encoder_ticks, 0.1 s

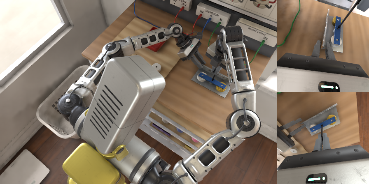R joints 108 18 -86 60 -79 106 -126, 537 -116 121, 0 0 -100, -17 -98 0, 4. L joints 86 14 -78 51 -59 66 -58, 595 -33 32, 3 -76 -65, -100 -5 0, 18. Torso joints 241. Base. Camera -25 -228 901, 33 34 -88, 63 -78 -7
3276,2251,1066,2729,1145,3255,615,4,3029,2212,1160,2630,1376,2803,1385,18,241,0,0,2048

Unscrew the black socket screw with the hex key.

3323,2273,1041,2755,1169,3250,601,0,3067,2233,1148,2667,1366,2827,1431,24,241,0,0,2048
